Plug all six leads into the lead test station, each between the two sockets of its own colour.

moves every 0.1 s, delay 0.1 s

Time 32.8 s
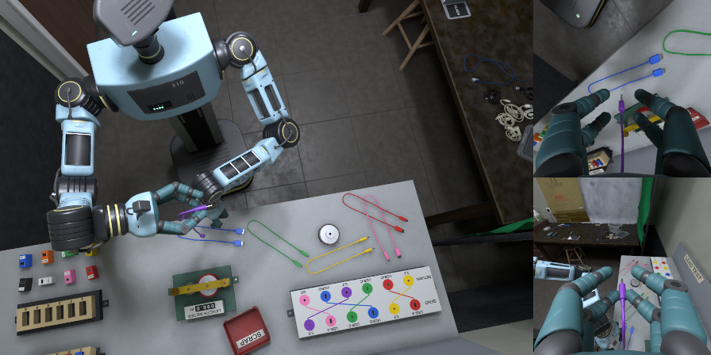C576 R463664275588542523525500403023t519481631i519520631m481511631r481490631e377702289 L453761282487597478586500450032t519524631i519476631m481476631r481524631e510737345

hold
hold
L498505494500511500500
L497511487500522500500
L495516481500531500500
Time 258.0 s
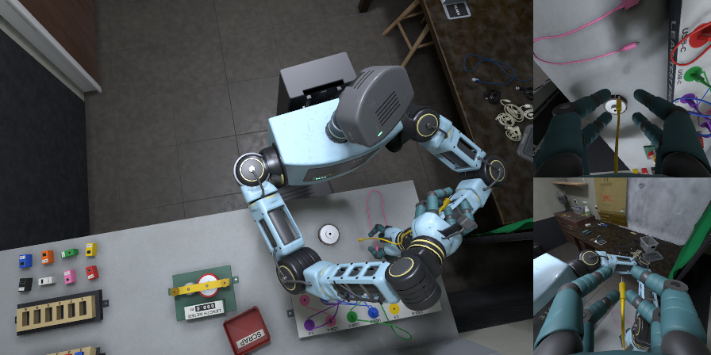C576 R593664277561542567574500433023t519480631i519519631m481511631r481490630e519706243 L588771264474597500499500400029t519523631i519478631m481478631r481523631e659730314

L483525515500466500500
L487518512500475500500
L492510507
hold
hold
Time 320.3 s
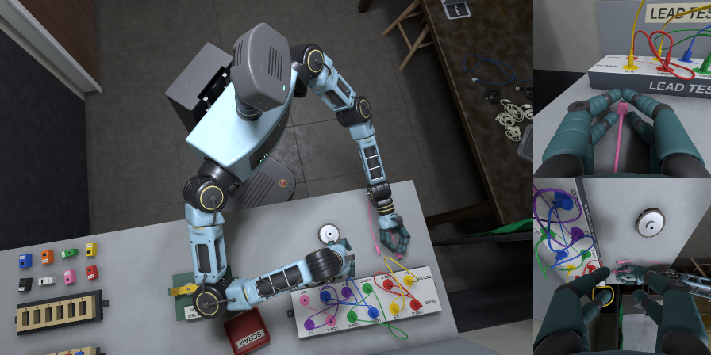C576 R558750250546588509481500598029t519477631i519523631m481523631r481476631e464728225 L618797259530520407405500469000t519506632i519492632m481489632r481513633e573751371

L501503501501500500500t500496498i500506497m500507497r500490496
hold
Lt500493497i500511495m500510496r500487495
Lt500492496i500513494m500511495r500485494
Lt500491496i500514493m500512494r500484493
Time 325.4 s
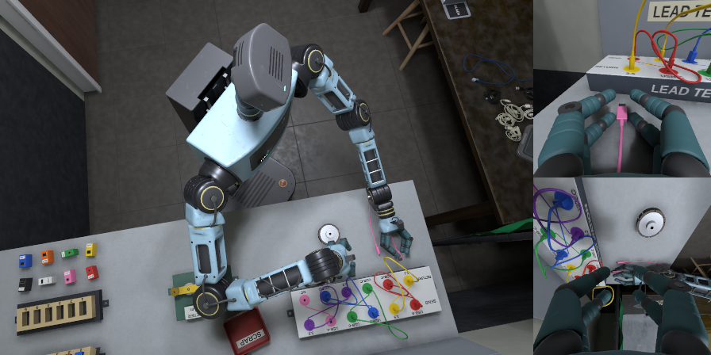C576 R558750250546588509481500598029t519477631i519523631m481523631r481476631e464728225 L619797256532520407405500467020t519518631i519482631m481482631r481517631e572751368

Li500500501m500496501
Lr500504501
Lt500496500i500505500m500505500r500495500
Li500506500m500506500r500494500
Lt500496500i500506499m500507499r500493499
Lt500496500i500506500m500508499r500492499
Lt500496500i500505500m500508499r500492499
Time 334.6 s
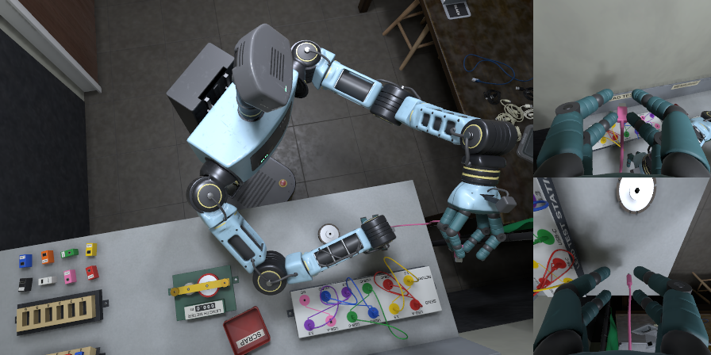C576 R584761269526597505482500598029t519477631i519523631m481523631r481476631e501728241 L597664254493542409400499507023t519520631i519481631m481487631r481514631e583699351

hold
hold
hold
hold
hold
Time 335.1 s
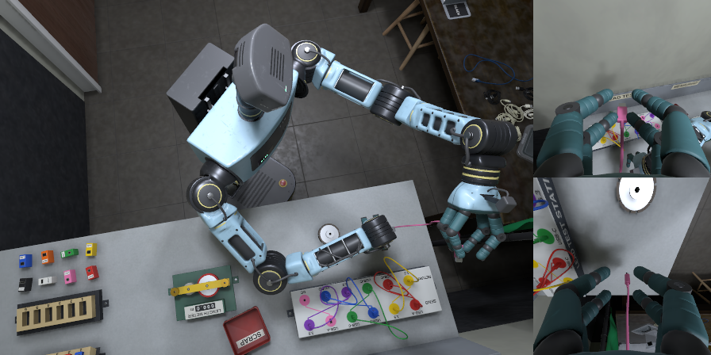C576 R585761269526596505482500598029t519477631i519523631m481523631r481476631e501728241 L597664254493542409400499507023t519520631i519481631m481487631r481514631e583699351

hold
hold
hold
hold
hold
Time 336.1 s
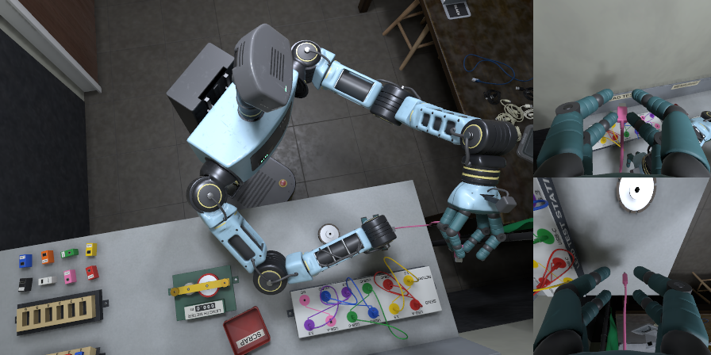C576 R585761269526596505482500598029t519477631i519523631m481523631r481476631e501728241 L597664254493542409400499507023t519520631i519481631m481487631r481514631e583699351

R508513499500478500500
R512519498500469500500
R514521498500465500500
R515521499500464500500
R515521500500464499500
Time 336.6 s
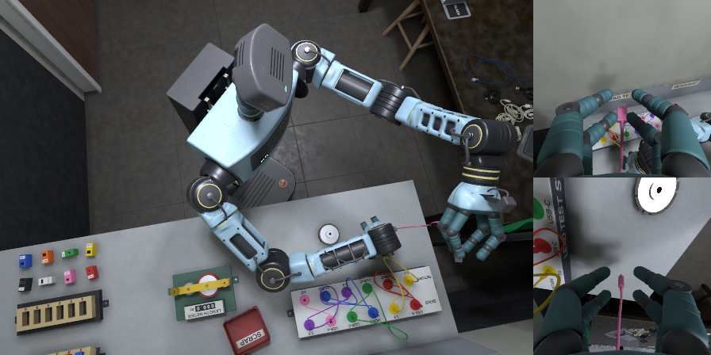C576 R589768269521597514447499585029t519477631i519523631m481523631r481476631e504728244 L598664254493542409400499507023t519520631i519481631m481487631r481514631e583699351

R516521500500465499500
R515520500500467499500
R511514500499475499500
hold
hold
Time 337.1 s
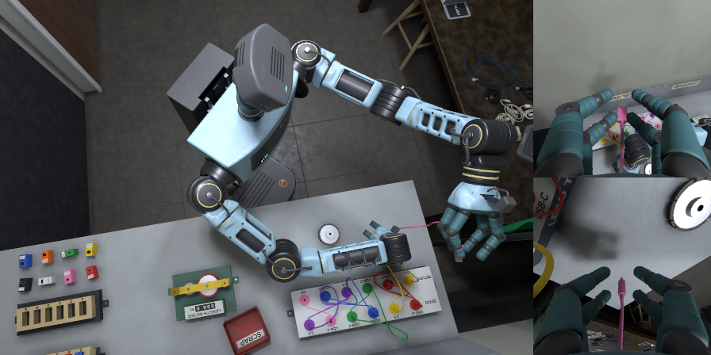C576 R595775269515597522418499557029t519477631i519523631m481523631r481476631e510727250 L598664255493542409400499507023t519520631i519481631m481487631r481514631e583699351

hold
hold
hold
R500501502t500505500i500495500m500496500r500504500
R500502503
R501503504t500505500i500495500
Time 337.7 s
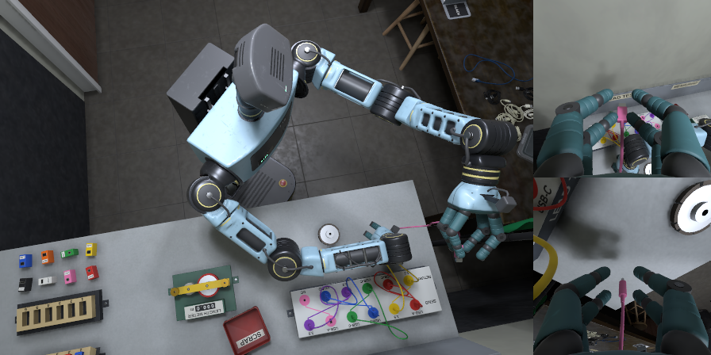C576 R595775269515597521417500556025t519479631i519521631m481522631r481478631e510727250 L598664254493542409400499507023t519520631i519481631m481487631r481514631e583699351

R501504504t500503500i500497500m500496500r500504500
hold
Rt500503499i500496499m500496499r500503499
R499500501t500508497i500488496m500490497r500510497
Rt500499500i500500501m500500501r500501501
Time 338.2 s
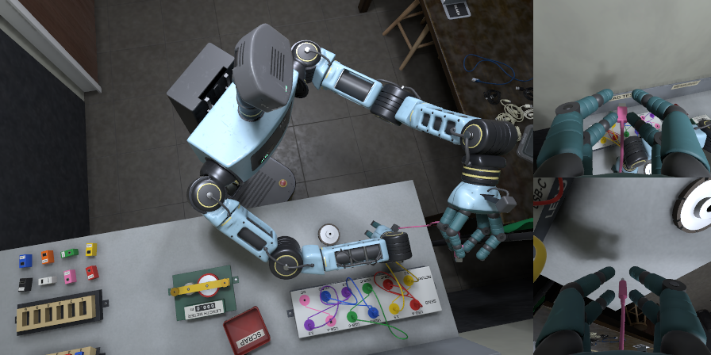C576 R596776270515597521417500556015t519484631i519516631m481516630r481483630e511727251 L598664255493542409400499507023t519520631i519481631m481487631r481514631e583699351

Rt500497501i500503501
Rm500504502
hold
hold
Rt500505500i500495500m500495500r500505500
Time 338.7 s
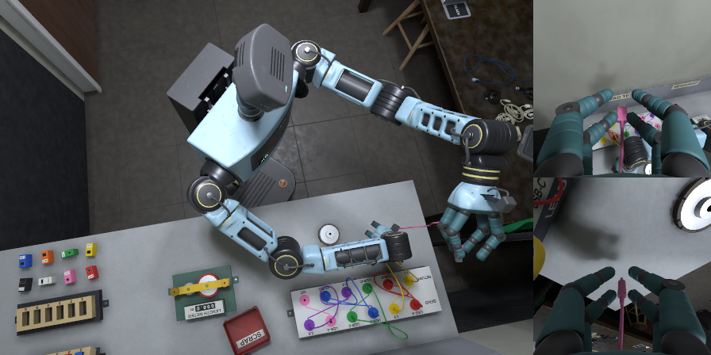C576 R596776270515597521417500556017t519483631i519516631m481516631r481484631e511727251 L598664254493542409400499507023t519520631i519481631m481487631r481514631e583699351

Ri500495500
Rt500505500i500495500m500495500r500506500
Rt500505500i500495500m500495500r500506500
Rt500505500i500495500m500495500r500505500
Rt500505500i500495500m500495500r500506500
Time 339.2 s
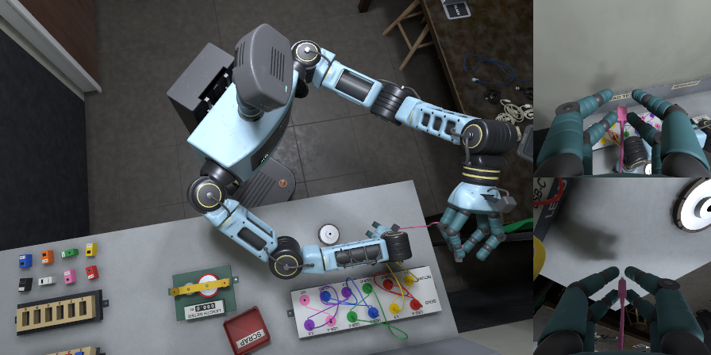C576 R596776270515597521417500556002t519491631i519510631m481509631r481491631e511727251 L598664254493542409400499507023t519520631i519481631m481487631r481514631e583699351

Rt500505500i500495500m500495500r500505500
Rt500504498i500494497m500494497r500506497
Rt500515492i500478488m500477487r500522487
Rt500519489i500472482m500471481r500529481
Rt500512494i500481490m500480490r500519490
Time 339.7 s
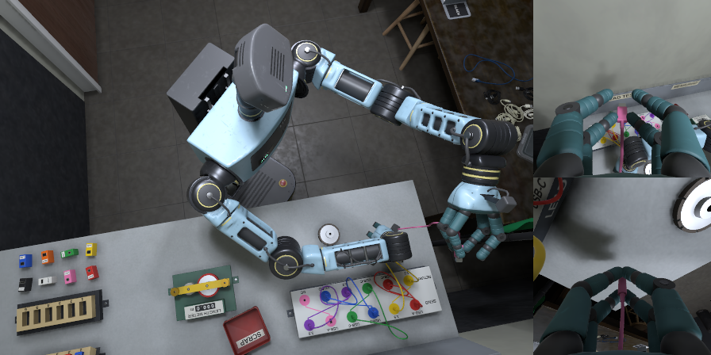C576 R596776270515597521417500556000t519495630i519506630m481505631r481495631e511727251 L598664254493542409400499507023t519520631i519481631m481487631r481514631e583699351

Rt500505498i500492496m500491496r500509496
Rt500501499i500497498m500497498r500504498
Rt500489501i500511501m500496498
Rt500485501i500512500m500495498
Ri500512501
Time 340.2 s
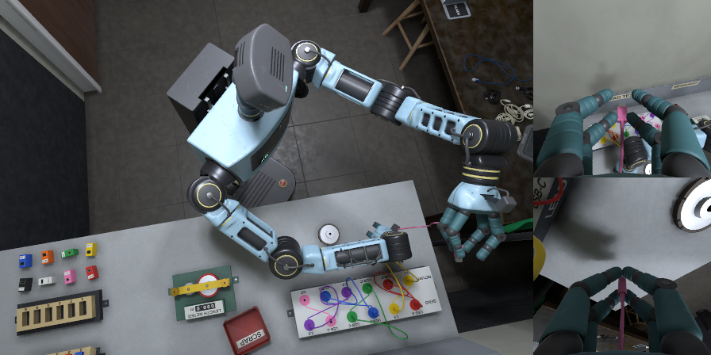C576 R596776270515597521417500556009t519487631i519512631m481507631r481494631e511727251 L598664254493542409400499507023t519520631i519481631m481487631r481514631e583699351

Rt500493500i500508500
Ri500504500m500494498r500506498
Ri500501500
hold
hold
Rt500501500
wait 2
Rt500496500i500504500m500517500r500483500
Rt500496500
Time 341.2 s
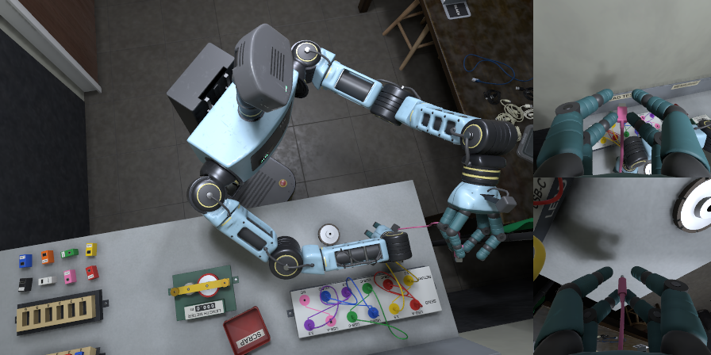C576 R596776270515597521417500556024t519480631i519520631m481508631r481493631e511727251 L598664254493542409400499507023t519520631i519481631m481487631r481514631e583699351

Ri500503500m500515500
hold
hold
hold
hold
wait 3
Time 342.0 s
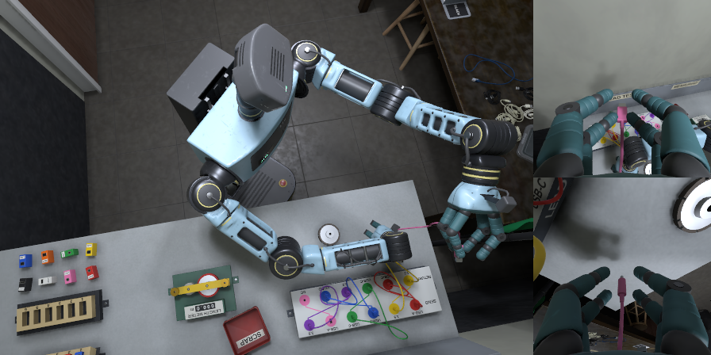C576 R596776270515597521417500556030t519477631i519523631m481523631r481477631e511727251 L598664254493542409400499507023t519520631i519481631m481487631r481514631e583699351

R496496500500505500500
R491491500500513500500
R487485500500521500500
R485482500501526500500
R484480499501528500500
R484480500501528500500
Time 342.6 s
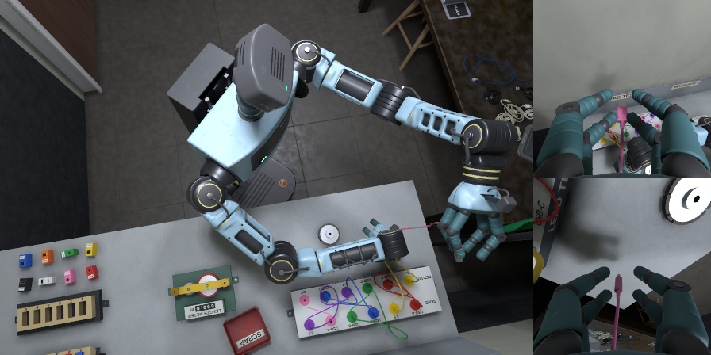C576 R592772269519597518432500573030t519477631i519523631m481523631r481477631e506729246 L597664254493542409400499507023t519520631i519481631m481487631r481514631e583699351

R485480500500528500500
R485480501500528501500
R486480501500528501500
R486480501500529501500
R489484501500524500500e496496495
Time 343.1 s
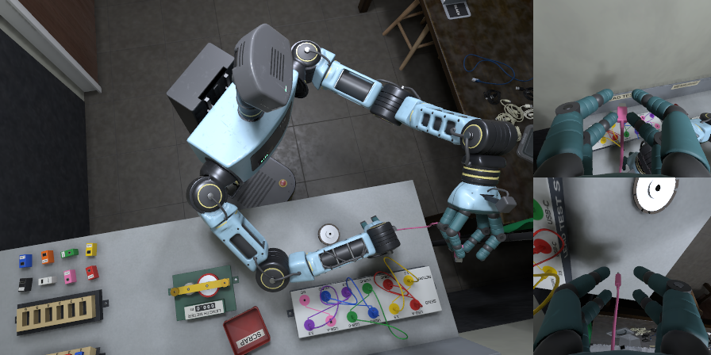C576 R587764269524597509464500593030t519477631i519523631m481523631r481477631e502729242 L597664254493542409400499507023t519520631i519481631m481487631r481514631e583699351

R492489501
R496495500500507500500
hold
hold
R499499501
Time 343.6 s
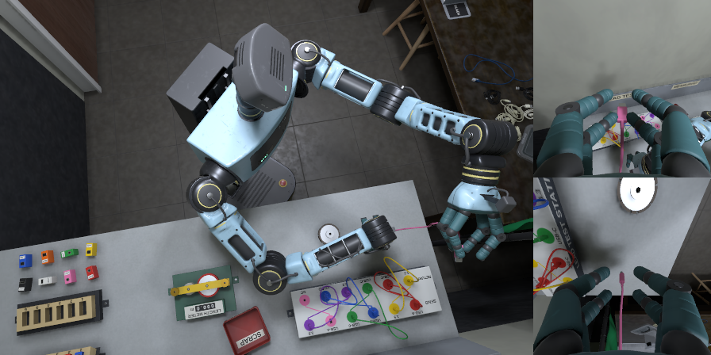C576 R585761269525597505481500598030t519477631i519523631m481523631r481477631e501728241 L597664254493542409400499507023t519520631i519481631m481487631r481514631e583699351

hold
hold
hold
hold
R499499501
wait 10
R502506498500489500500
R506512496500479500500
R510518494500469500500
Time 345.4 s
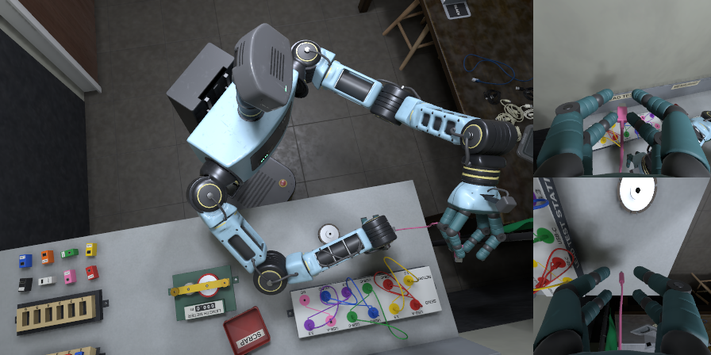C576 R585762269525597506476500597030t519477631i519523631m481523631r481477631e501728241 L597664255493542409400499507023t519520631i519481631m481487631r481514631e583699351

R512520493500466500500
R512520493500465500500
R513520493500465499500
R513520494500464499500
R513519495500466499500
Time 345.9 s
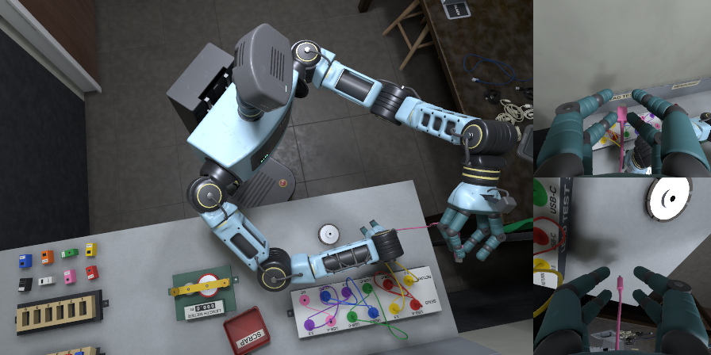C576 R590770266519597517435499576030t519477631i519523631m481523631r481477631e505727245 L598664254493542409400499507023t519520631i519481631m481487631r481514631e583699351

R509513496500475499500
R505507498
R501502500
hold
hold
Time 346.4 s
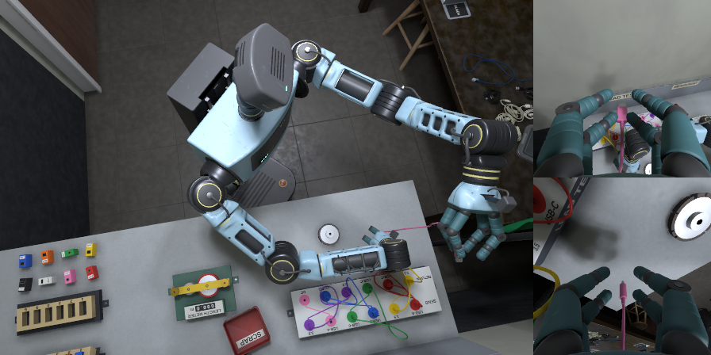C576 R593774265514596522417499556030t519477631i519523631m481523631r481477631e508727248 L598664255493542409400499507023t519520631i519481631m481487631r481514631e583699351

hold
R500502503t500505500i500495500m500494500r500506500
R502503505
R501503506t500505500i500495500
Rt500503499i500494498m500494498r500506498
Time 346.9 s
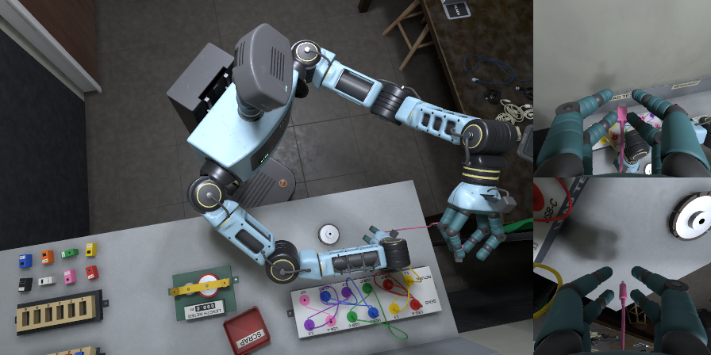C576 R594775266515596522417500556021t519481631i519519631m481518631r481482631e509727248 L598664254493542409400499507023t519520631i519481631m481487631r481514631e583699351

R499500502t500510496i500484494m500484494r500516494
Rt500503499i500494498m500494498r500506498
Rt500507498i500490496m500489496r500511496
Rt500496502i500508503m500508503r500492503
Rt500496502i500508503
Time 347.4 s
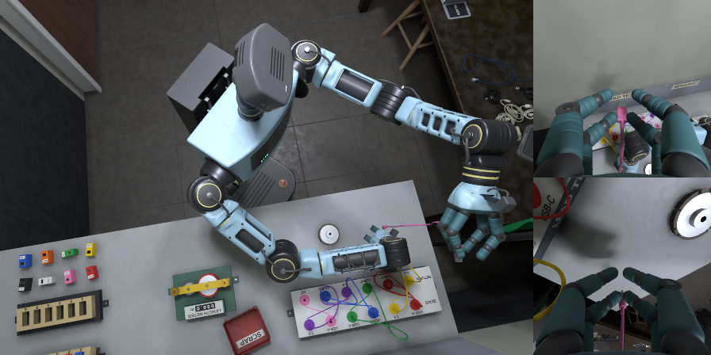C576 R594775266515596522417500556003t519488629i519508628m481508628r481492628e509727249 L597664254493542409400499507023t519520631i519481631m481487631r481514631e583699351

hold
hold
hold
hold
Rt500505500i500496500m500495500r500505500
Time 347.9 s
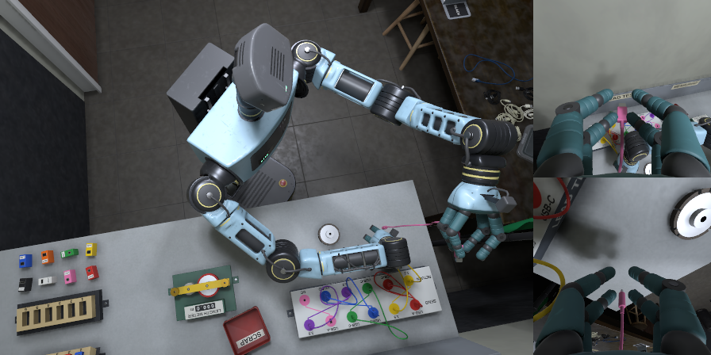C576 R594775266515596522417500556016t519484631i519516631m481516631r481484631e509727249 L597664254493542409400499507023t519520631i519481631m481487631r481514631e583699351

hold
Ri500496500m500495500r500505500
Rt500505500i500496500m500495500r500505500
Rt500505500i500496500m500495500r500505500
Ri500496500m500495500r500505500
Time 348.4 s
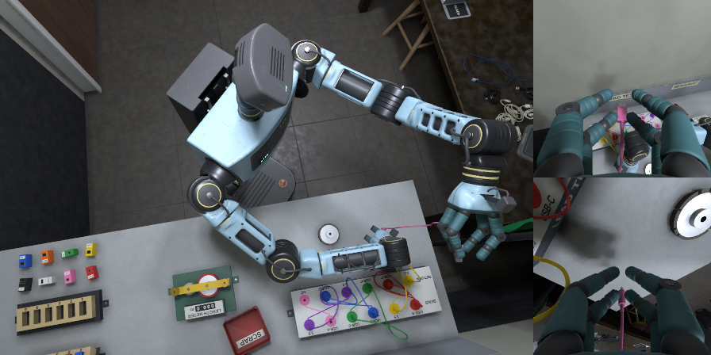C576 R594775266515596522417500556003t519491631i519511631m481510631r481491631e509727249 L598664254493542409400499507023t519520631i519481631m481487631r481514631e583699351

Rt500505500i500496500m500495500r500505500
Rt500505500i500496500m500495500r500505500
Rt500505500i500496500m500494500r500506500
Rt500505500i500495500m500493499r500507499
Ri500494500
Ri500493499
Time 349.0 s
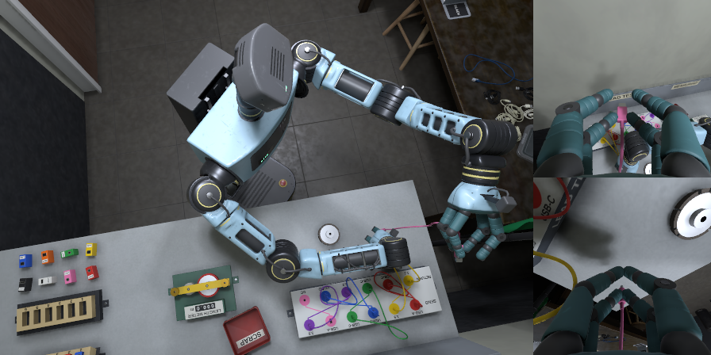C576 R594775266515596522417500556000t518496632i519509633m481506633r481494633e509727249 L598664254493542409400499507023t519520631i519481631m481487631r481514631e583699351

Rt500504498i500495498
Rt500514493i500481490m500480490r500520490
Rt500525485i500465476m500464475r500536475
Rt500534473i500454457m500453455r500547455
Rt500534472i500453454m500453452r500547452
Rm500453452
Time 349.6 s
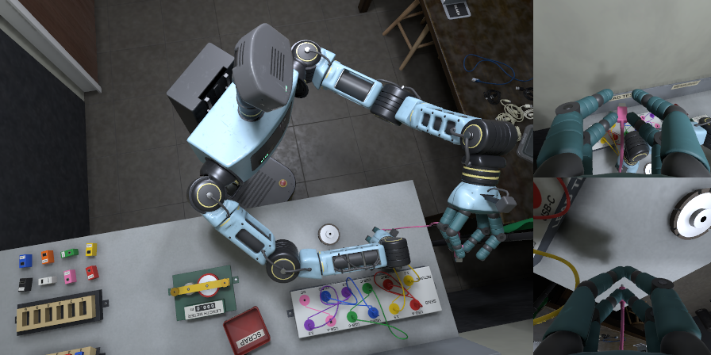C576 R594775266515596522417500556000t518499631i519508633m481504633r481496633e509727249 L598664254493542409400499507023t519520631i519481631m481487631r481514631e583699351

Rr500547452
Rt500530476i500454458
Rt500504494i500483488
Rt500483500i500508499
Rt500482500
Ri500511500
Ri500509500
Ri500506500
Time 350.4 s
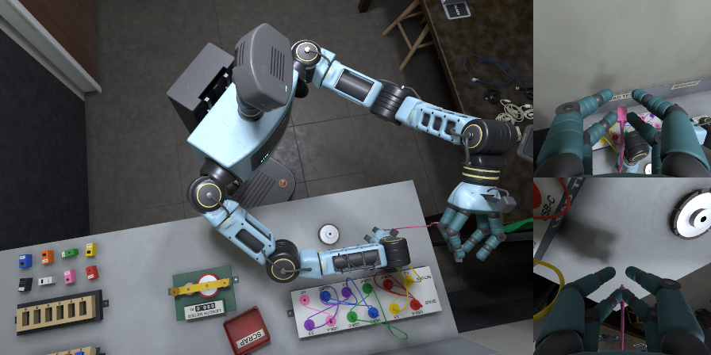C576 R594775266515596522417500556017t518481631i519515631m481504633r481496633e509727249 L598664254493542409400499507023t519520631i519481631m481487631r481514631e583699351

hold
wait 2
Rt500499501i500502500m500466472r500534472
Rt500497500i500504500m500498493r500503493
Rt500497500m500519498r500481498
hold
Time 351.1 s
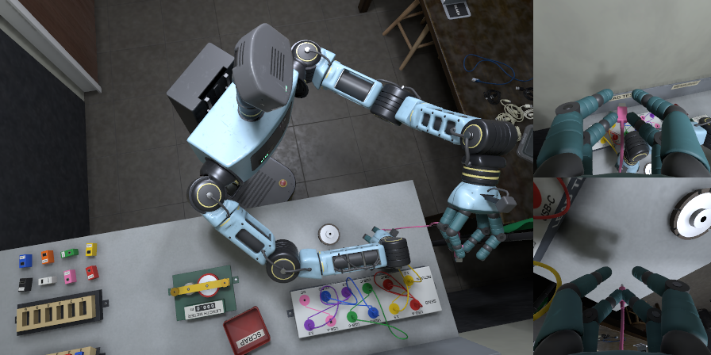C576 R594775266515596522417500556028t518478631i519522631m481508630r481493630e509727249 L597664254493542409400499507023t519520631i519481631m481487631r481514631e583699351

Rm500515501r500484501
hold
hold
hold
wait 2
R498498501500502500500
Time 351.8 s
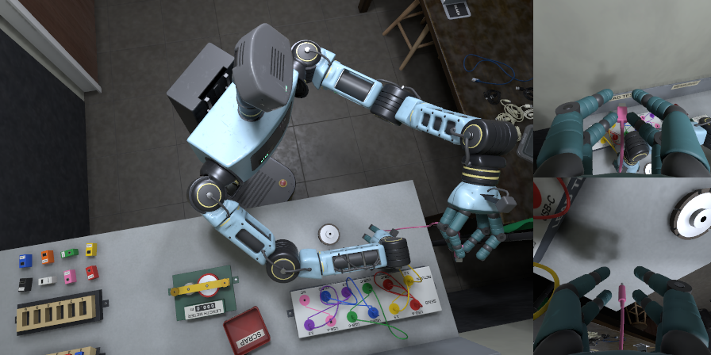C576 R594775266515596522417500556030t518477631i519523631m481522631r481477631e509727249 L598664254493542409400499507023t519520631i519481631m481487631r481514631e583699351

R494494502499509500500
R490488503499518500500
R488484503500524500500
R487482503500527500500
R487482504500528500500
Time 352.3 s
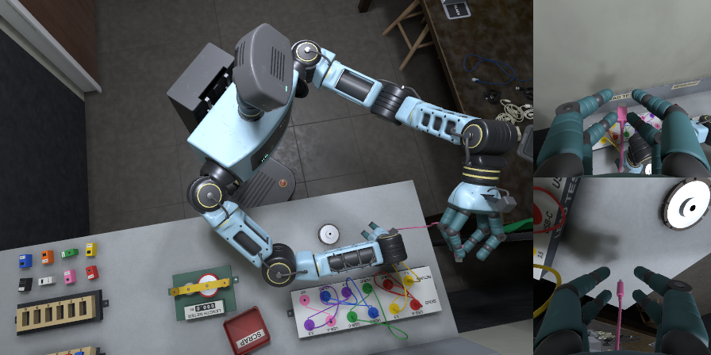C576 R591771267519597517432500573030t518477631i519523631m481522631r481477631e505728245 L597664254493542409400499507023t519520631i519481631m481487631r481514631e583699351

R487482505500528500500
R487482505500528500500
R487482505500528500500
R488481505500528500500
R489483505500527500500e498496496
